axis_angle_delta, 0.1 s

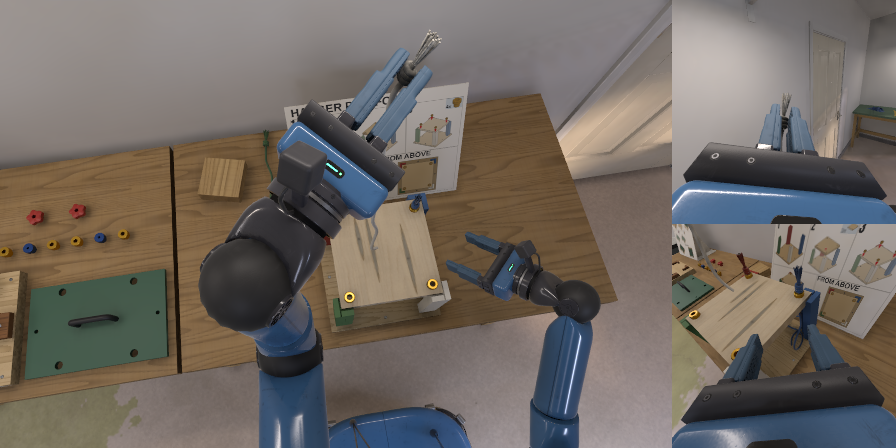R 581 -155 1070, 63 61 -47, 70 -72 0, 64. L 613 40 1626, 68 -71 18, -66 -70 -27, 14. Base. Camera 378 134 1940, 33 -4 -94, -15 -99 -1

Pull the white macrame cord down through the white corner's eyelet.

right position: 0.0 0.0 0.0
left position: -0.3 -3.5 0.1; rotation: -0.03 -0.33 0.94 0.8; gripper: 1.1
